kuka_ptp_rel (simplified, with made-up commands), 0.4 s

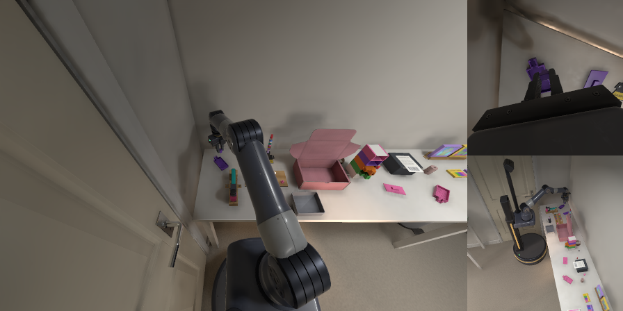R joints -21 70 38 0 72 -14, 658 235 78, 0 -1 -100, 59 -81 1, 19. Torso joints 529. Base. Head 0 49. Camera 20 155 751, 66 0 -75, 0 -100 0

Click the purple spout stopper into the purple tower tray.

PTP_REL {A1 -0.80, A2 2.84, A3 -4.47, A4 -0.01, A5 1.56, A6 -0.09}
GRIP(0.2)
